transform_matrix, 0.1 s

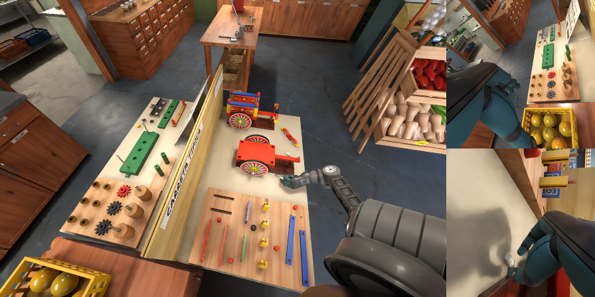R 227 -571 877, 75 -14 -64, 19 98 0, 13, tips 15 27 124, 15 67 126, 6 44 75, -10 40 66. L 420 401 1453, 0 0 -100, -88 47 0, 96, tips 15 12 123, 21 -106 124, 4 -106 125, -13 -107 122. Base. Head -48 55. Camera 209 -53 1713, 39 -43 -81, -74 -67 0
right matrix: -0.630 0.191 0.753 0.227 0.127 0.981 -0.144 -0.571 -0.766 0.005 -0.643 0.877; gripper: 0.013; thumb: 0.015 0.027 0.124; index: 0.015 0.067 0.126; middle: 0.006 0.044 0.075; ring: -0.010 0.040 0.066
left matrix: -0.475 -0.880 -0.001 0.420 -0.880 0.475 -0.004 0.401 0.004 -0.001 -1.000 1.453; gripper: 0.096; thumb: 0.015 0.012 0.123; index: 0.021 -0.106 0.124; middle: 0.004 -0.106 0.125; ring: -0.013 -0.107 0.122
base: 0.000 0.000 0.000
head: -0.830 0.952

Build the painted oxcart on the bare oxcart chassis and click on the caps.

right matrix: -0.630 0.191 0.753 0.229 0.127 0.981 -0.144 -0.571 -0.766 0.005 -0.643 0.872; middle: 0.006 0.044 0.074; ring: -0.010 0.040 0.065
